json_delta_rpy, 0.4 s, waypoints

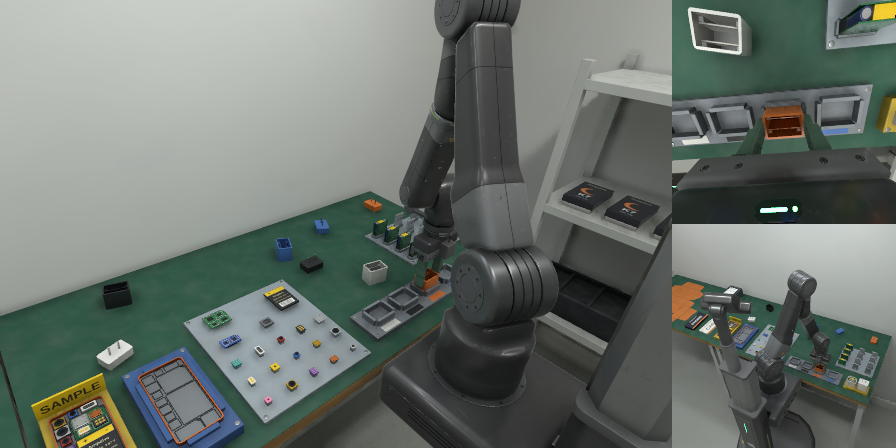R 301 -183 48, 1 0 -100, 0 -100 0, 51. Base. Camera -154 569 643, 63 -61 -48, -66 -74 6

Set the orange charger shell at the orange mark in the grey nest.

{"arm": {"position": {"x": 0.0, "y": 0.4, "z": -1.4}, "rotation": {"roll": 0.0, "pitch": -0.1, "yaw": 0.3}, "grip": 0.57}, "base": {"forward": 0.1, "left": 0.0, "turn_left": 0.0}}
